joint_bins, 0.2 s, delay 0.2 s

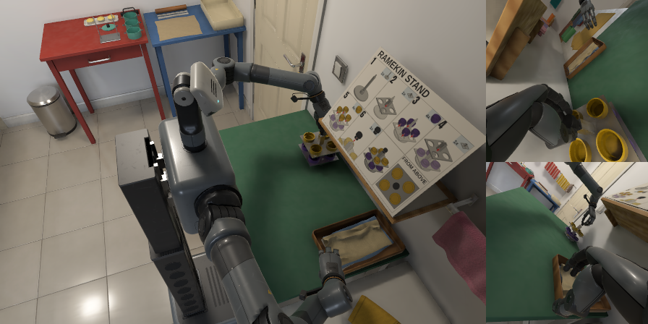R joints -25 107 -28 123 12 24 34, 377 -293 96, 21 18 -96, 39 89 25, 58, tips 17 10 124, 27 84 125, 6 84 124, -16 84 121. L joints 52 70 -52 95 106 -54 -54, 624 240 181, 18 2 -98, -23 97 -2, 25, tips 17 -27 124, 25 -68 124, 6 -68 124, -14 -62 121. Torso joints 719. Base. Camera 5 -607 1148, 18 62 -77, 95 -30 -1

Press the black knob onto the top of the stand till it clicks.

128 128 128 128 128 128 128 154 128 128 128 128 128 128 128 128 128 128 128 128 127 127 128 127 127 129 127 24 128 129 129 128 128 128 128 129 127 128 128 128 128 128 128 128
